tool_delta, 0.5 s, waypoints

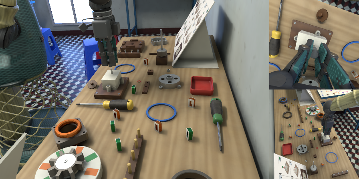R -115 305 741, 0 100 1, 20 -1 98, 15. Camera 423, -4 51 86, 100 8 0

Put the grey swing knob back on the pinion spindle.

R499500513500500500494
